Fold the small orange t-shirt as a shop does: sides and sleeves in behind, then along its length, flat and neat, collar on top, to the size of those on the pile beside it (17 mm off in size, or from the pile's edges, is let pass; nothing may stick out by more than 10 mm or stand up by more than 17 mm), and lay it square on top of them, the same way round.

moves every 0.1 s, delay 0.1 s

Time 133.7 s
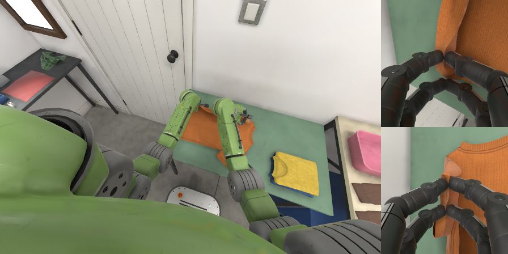C561 R571666360561574529470556423000t518497647i518512648m482508647r482495647e543626266 L507682395516584551474554420000t518507646i518492648m482497646r482506646e467629292

R496509486503508507500 L500500496499500500500
R497509488504507508500 L500500496499500500500
R498510488504505509500 L499500497
R498511489504504509500 L499501496499500501500
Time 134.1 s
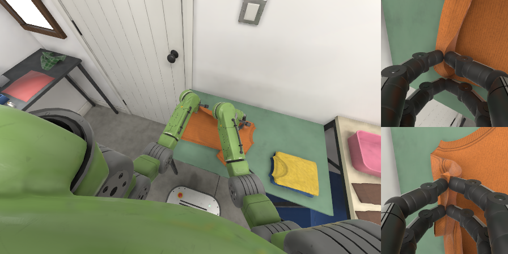C561 R569671355555579527456555430000t517497647i518512648m482508647r482495647e544628261 L507683394516585550474553419000t518507646i518492648m482497646r482506646e467629291

R498511490504504509500 L499501496
R498512491504504508500 L499502497499500500500
R498513492504503508500 L499502497
R499512493504503507500
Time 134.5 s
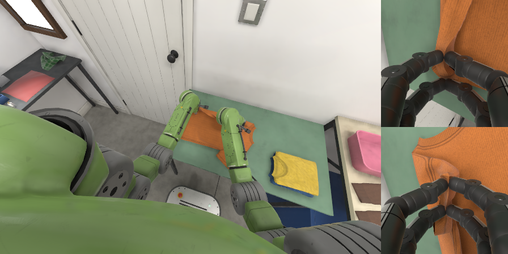C561 R568676352547583530445554436000t517497647i518512648m482508647r482495647e546631256 L506684393516586549474551418000t518507646i518492648m482497646r482506646e466629291

R499512492504503506500 L499501498
R499509494504503506500 L499501497499500501500
R499509495503502506500 L499501497
R499509496502502505500 L500500498
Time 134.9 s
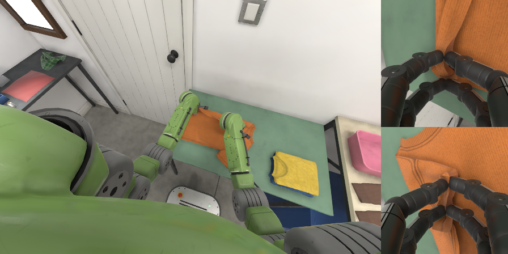C561 R567681350540586532438551441000t517497647i518512648m482508647r482495647e547633252 L506684392515586548474550418000t518507646i518492648m482497646r482506646e466629291

R500508497502502504500 L500501498
R500504498
hold
hold
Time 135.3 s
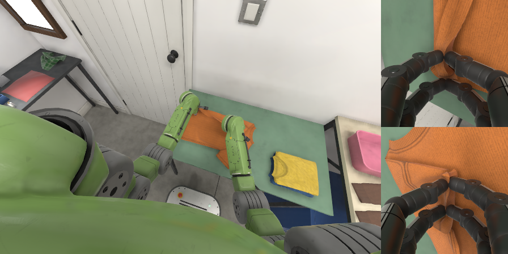C561 R567684349538587533435550443000t517497647i518512648m482508647r482495647e547633251 L506685392515586548474550418000t518507646i518492648m482497646r482506646e466629291

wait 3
R499499498500500501500m500460472r500539471 L500499498499500500500t500473483i500542470m500536473r500465476
R498499497499500501500t501518488i500469481m500471481r500528481 L499498497498500500500t500482489i500531480m500525483r500475484
R497498497498500502500t501497497i500491494m500494495r500504495 L499497496498500501500t500500497i500507493m500501495r500497496
R497498497t501482500i500508499m500512499r500485499 L499498496498500501500t500514500i500489498m500483500r500514501
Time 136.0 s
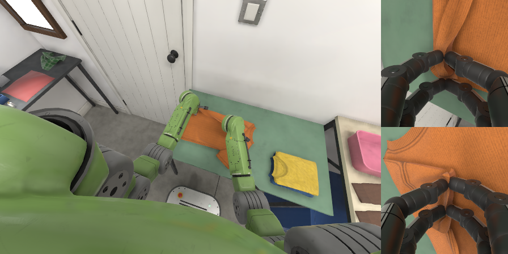C561 R566683348536588532434548442000t517496646i518511647m482509647r482494647e547633251 L505684391515588546473548417000t518508645i518492647m482496646r482506645e466629291

R498498497499500502500t501481501i500512500m500515500r500483500 L499498496498500501500t500516501i500485499m500482501r500516502
R498499496498500502500t501484501i500514501m500516501r500482501 L498498496497500501500t500514502i500484501r500514502
R498499497t500495500i500507501m500507501r500492501 L499498496t500505501i500492501
R497499497499500502500i500502500r500498500 L499498496498500500500i500498500
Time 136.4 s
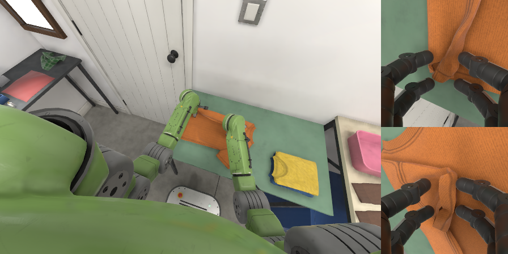C561 R565683347534589530433545441030t518476647i518523646m482523646r482476647e547633251 L505684390514589543473545415030t518523647i518477646m482479646r482521646e466628291

R497498497498500502500m500499500r500501500 L499498496498500500500t500499500
R498498497498500502500t500501500 L499498496498500501500
R498499497 L499498496498500501500
R498499497499500501500 L499498497498500501500
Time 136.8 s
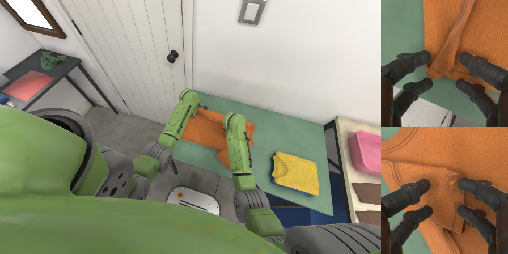C561 R564683346532591528432542440029t518478646i518523646m482523647r482477647e547632251 L505684388513591540472542414029t518523647i518477646m482478646r482522646e467627291

R498498498499500501500
L500498499499500500500
R500500499 L500499498
hold
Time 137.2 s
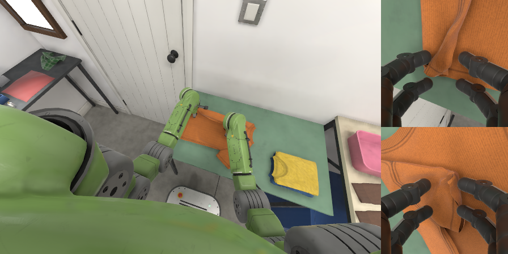C561 R563683346531591527431541440029t518478646i518523646m482523647r482477647e547632252 L504683388512591539472541413029t518523647i518477646m482478646r482522646e467627292

hold
R500499499
hold
R500499499500500501500 L500498500t500505500i500495500m500494500r500506500
R500499499498500502500 L500497501498500501500t500511500i500489500m500488500r500512500
R500500499497500503500 L501496503496500501500t500516500i500484500m500484500r500516500
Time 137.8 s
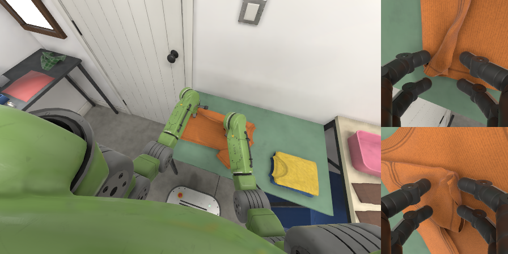C561 R563683346529592526431539440029t518478646i518523646m482523647r482477647e547632252 L504683388512592538472539412039t518528647i518473646m482473647r482527646e467627293

R499500499497500504500 L502495504495500501500t500515500i500484500m500484500r500516500
R499501499496500505500 L502495504494500502500
R500501499495500506500 L502495504493500503500
R500500499494500506500 L501496504492500503500r500502500
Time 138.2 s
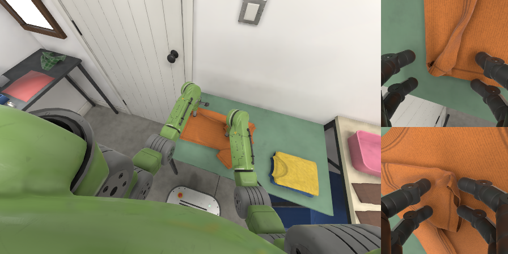C561 R563683345523595520428530438029t518478646i518523646m482523647r482477647e548631256 L505681390509595529471530409068t518542647i518458646m482458647r482542647e470622300

R499501498494500506500 L502497504492500502500
R499500499494500507500 L501499504492500502500
R499501499494500507500 L501499503491500503500
R499500499494500507500 L501500503491500503500
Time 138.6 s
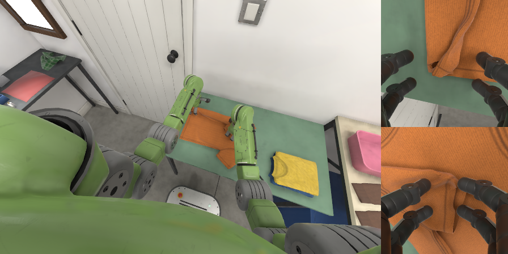C561 R562684345513599511426517435029t518478646i518523646m482523647r482477647e550628261 L506681391505598517470518406069t518543647i518457646m482457647r482543647e473616309

R500501498495500506500 L502503502492500502500
R500500499495500506500 L501505501493500502500
R499500499495500505500 L500506501493500502500
R499500499496500504500 L500506500494500502500
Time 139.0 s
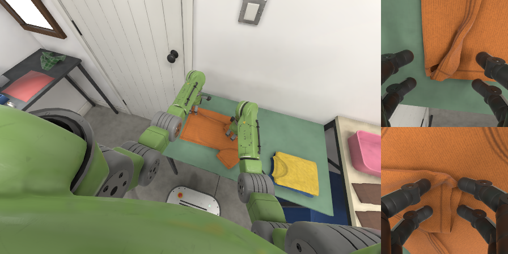C561 R562684344504600503425505434029t518478646i518523646m482523647r482477647e551626265 L506684392502600505470505405069t518543647i518457646m482457647r482543647e476610318

R499500499497500504500 L500505500496500502500
R500500499498500503500 L500503499497500501500
hold
hold
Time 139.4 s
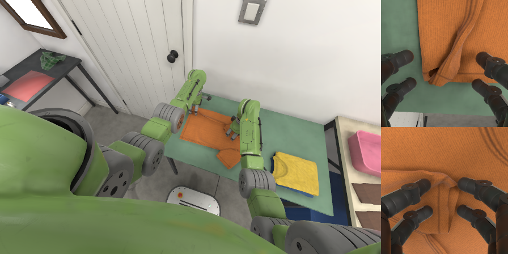C561 R562685344500600500425500434029t518478646i518523646m482523647r482477647e552625267 L506686392500600500469500405069t518543647i518457646m482457647r482543647e478606322

L500499499
hold
R500499499
R499499498 L499499497
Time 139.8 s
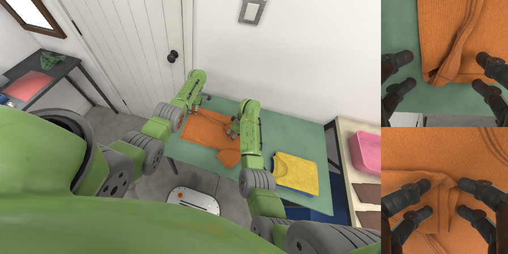C561 R562685344500600500425500434029t518478646i518523646m482523647r482477647e552625267 L506686392500600500470500405069t518543647i518457646m482457647r482543647e478606322

R498499497 L498499494
R496500496 L497499491
R495500495 L497499490
R495499495 L497499490
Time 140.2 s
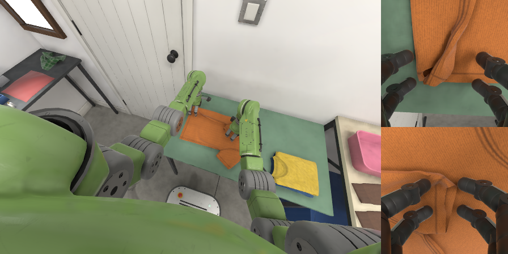C561 R560685343500600500425500434029t518478646i518523646m482523647r482477647e552626266 L505686389500600500470500405069t518543647i518457646m482457647r482543647e477609318

R496499495500501500500 L497499489
R495500495 L497499489
R495500495 L497500489
R495500495 L496500489
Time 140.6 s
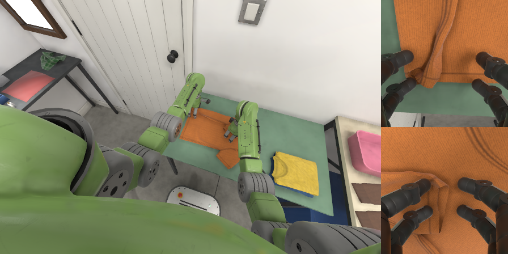C561 R558685341500600500424500435029t518478646i518523646m482523647r482477647e551627264 L504686385500600500470500405069t518543647i518457646m482457647r482543647e475612314

R495500494500501500500 L496499488
R495499494 L496499488
R495499495 L496499488
R494500495 L497500488
